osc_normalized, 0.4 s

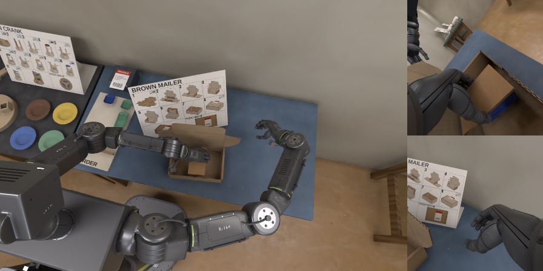R 548 -462 191, -7 50 -86, 97 25 7, 28, tips 13 19 104, 18 60 105, 4 60 105, -10 60 103, -23 62 92. L 394 -236 82, 14 3 -99, -15 99 1, 71, tips 14 1 105, 18 -84 106, 3 -83 106, -11 -82 102, -23 -80 90. Base. Camera 133 -323 1098, 35 8 -93, 25 -97 1

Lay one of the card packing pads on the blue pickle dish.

[0.000, 0.000, 0.000, 0.000, 0.000, 0.000, 0.29, 0.000, 0.000, 0.000, 0.000, 0.000, 0.000, 0.000, 0.000, 0.000, 0.000, 0.000, 0.000, 0.000, 0.000, 0.000, 0.000, 0.002, -0.256, 0.000, 0.000, 0.000, -0.40, -0.003, 0.026, 0.001, 0.002, -0.014, -0.005, -0.003, -0.007, 0.003, 0.000, 0.000, 0.000, 0.002, 0.000, 0.006, 0.000, 0.000, 0.000]
